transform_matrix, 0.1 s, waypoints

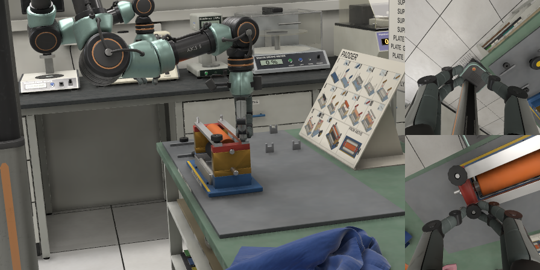R 416 -338 970, 0 0 -100, 46 89 0, 16, tips 0 -17 145, 12 17 146, -12 16 146. L 381 333 1017, 0 0 -100, 59 -81 0, 32, tips 0 25 146, 12 -24 147, -12 -24 147. Base. Camera -188 -1747 1332, 33 92 -23, 94 -35 -5
right matrix: -0.887 0.462 0.000 0.416 0.462 0.887 0.002 -0.338 0.001 0.001 -1.000 0.970; gripper: 0.016; thumb: 0.000 -0.017 0.145; index: 0.012 0.017 0.146; middle: -0.012 0.016 0.146
left matrix: 0.810 0.587 -0.001 0.381 0.587 -0.810 0.001 0.333 0.000 -0.001 -1.000 1.017; gripper: 0.032; thumb: 0.000 0.025 0.146; index: 0.012 -0.024 0.147; middle: -0.012 -0.024 0.147
base: 0.000 0.000 0.000

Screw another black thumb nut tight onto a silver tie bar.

right matrix: -0.411 0.911 -0.001 0.415 0.911 0.411 0.002 -0.335 0.002 0.000 -1.000 0.970; gripper: 0.003; thumb: 0.000 0.007 0.133; index: 0.012 -0.002 0.139; middle: -0.012 -0.002 0.139
left matrix: 0.809 0.588 0.001 0.381 0.588 -0.809 0.008 0.333 0.005 -0.006 -1.000 1.017; index: 0.012 -0.025 0.147
